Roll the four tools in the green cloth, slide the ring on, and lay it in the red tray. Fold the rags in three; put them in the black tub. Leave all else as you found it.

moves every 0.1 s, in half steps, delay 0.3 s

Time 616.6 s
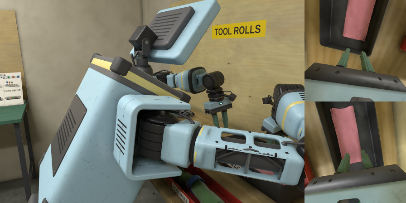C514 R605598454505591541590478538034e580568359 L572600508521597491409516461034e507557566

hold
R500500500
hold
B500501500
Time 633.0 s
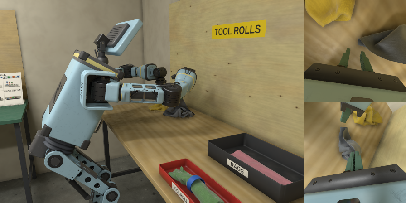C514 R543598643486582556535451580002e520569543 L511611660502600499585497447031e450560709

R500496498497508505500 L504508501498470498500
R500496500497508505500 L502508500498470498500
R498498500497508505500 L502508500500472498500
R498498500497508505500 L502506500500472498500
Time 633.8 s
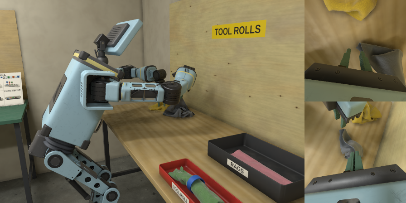C514 R542596643486583553550460576002e520567544 L512614660506600500600494492028e450562709

R500498500499504504500 L500502498500482500500
L500500500
R500500500
R500500500500502500500
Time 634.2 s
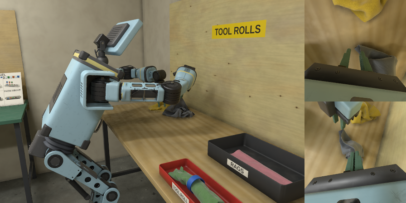C514 R542596643485583553555462574002e520567544 L512615661507600501600493506028e450562709

hold
hold
L500506498500494502500
L501512494499490506500
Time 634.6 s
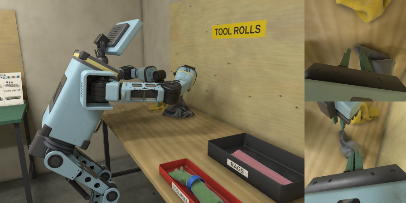C514 R542596643485583554556462574002e520567544 L512615660507600501599493509028e450562709

L502518490498488508500e511502488
L502522490498488508500
L502526490499490506500
L502528492499492504500
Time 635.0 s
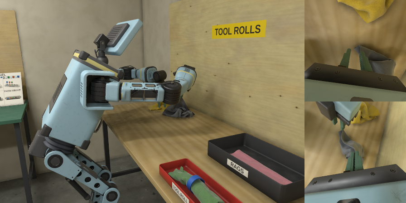C514 R542596643485583553556462574002e520567544 L513617660504600500599496514028e451563708

L503526496500494502500
L502524498500496500500
L502524498
L504522501500498500500
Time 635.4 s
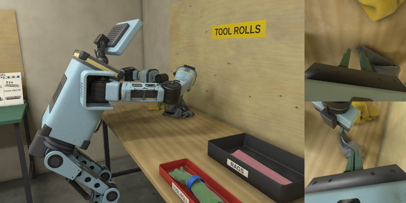C514 R542596643485583553556462574002e520567544 L513622658500600500598500521028e453566705

L506518501
L508516502
L506514501
L504510503
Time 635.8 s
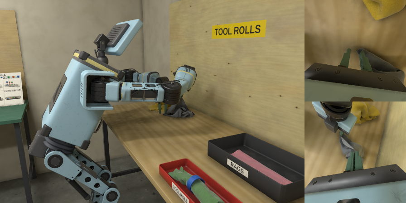C514 R542596643485583553556462574002e520567544 L514627658500600500597500523028e453568705

L502506502
hold
L500502500
hold
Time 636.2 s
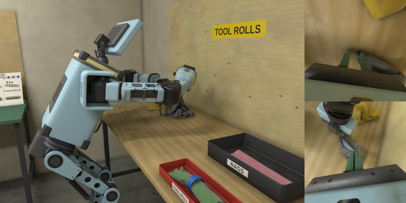C514 R542596643485583553556462574002e520567544 L515629658500600500597500523028e454569704

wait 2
L500504500
hold
L498504500500500500497
hold
L500504502502500500495
hold
L500504502500500502495
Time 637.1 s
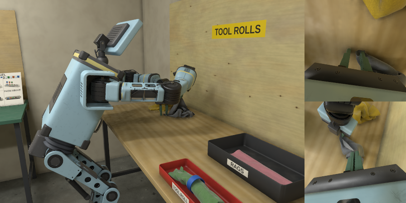C514 R542596643485583553556462574002e520567544 L515630658501600500597499523025e453569704

hold
L500504502500500502494
hold
R502498498 L500506500502500502497
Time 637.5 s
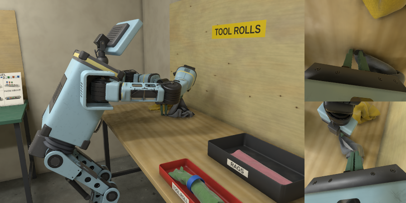C514 R542596643485583553556463574002e520567544 L516630658501600500597499523017e454569704

hold
R502498498500500500500 L500504500
L500504502
L500504502
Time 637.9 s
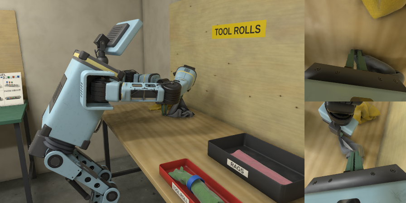C514 R542596643485583553556463574002e520567544 L516630658500600500597500523009e454569704

hold
hold
hold
hold
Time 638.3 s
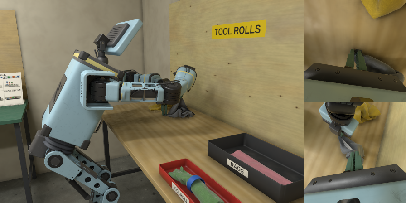C514 R542596643485583553556463574002e520567544 L516629658500600500597500523008e454569703

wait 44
L500506500
hold
L500504502
hold
hold
hold
hold
L500502500
L498502502
L498500502
L498496502
L498492500
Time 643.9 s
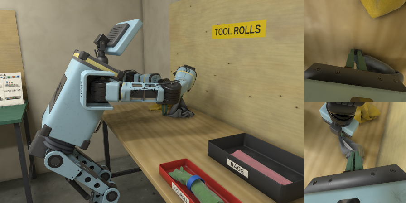C514 R542596643485583553556463574002e520567544 L517629658500600500597500523008e454569703

L498490500500500500495
R500500500 L498486500500502500500
L498484502500504500500
L498486502500504500500
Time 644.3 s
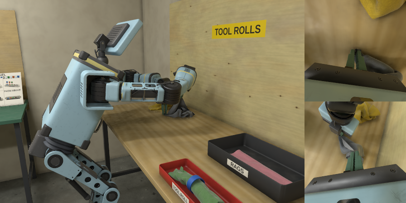C514 R542596643485583553556462574002e520567544 L516627659500600500597500523002e454569704

L498490500500504500500
hold
hold
hold
